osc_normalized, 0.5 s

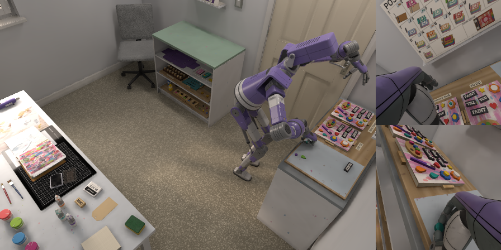R 382 -146 10, 1 0 -100, 90 43 1, 7, tips 18 31 106, 18 61 107, 7 43 73, -10 40 65. L 476 162 399, 0 0 -100, -100 0 0, 96, tips 15 12 123, 21 -106 124, 4 -106 125, -13 -107 122. Base. Camera 321 -1618 1440, -37 59 -72, 84 54 1

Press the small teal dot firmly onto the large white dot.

[0.048, 0.024, 0.202, 0.000, 0.000, 0.000, 1.00, -0.001, 0.011, -0.003, 0.004, -0.010, -0.001, 0.000, 0.001, -0.024, 0.000, 0.000, -0.024, 0.000, 0.000, 0.000, 0.000, 0.000, 0.000, -1.00, 0.000, 0.000, 0.000, 0.000, 0.000, 0.000, 0.000, 0.000, 0.000, 0.000, 0.000, 0.000, 0.000, 0.000, 0.000]
